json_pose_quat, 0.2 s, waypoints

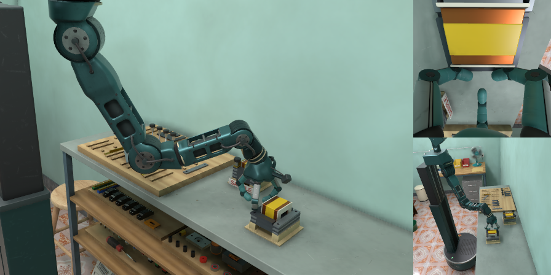R 486 -257 52, 0 -1 -100, -92 38 -1, 39, tips 0 -27 135, 24 14 135, -24 14 137. Base. Camera -315 -943 665, 61 71 -36, 77 -64 5
{"arm": {"position": [0.486, -0.257, 0.052], "rotation": [0.000, 0.555, -0.832, 0.003], "gripper": 0.039, "thumb": [0.000, -0.027, 0.135], "index": [0.024, 0.014, 0.135], "middle": [-0.024, 0.014, 0.137]}, "base": [0.000, 0.000, 0.000]}

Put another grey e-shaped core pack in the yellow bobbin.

{"arm": {"position": [0.486, -0.258, 0.049], "rotation": [0.001, 0.562, -0.827, 0.000], "gripper": 0.044, "thumb": [0.000, -0.032, 0.138], "index": [0.027, 0.016, 0.139]}}
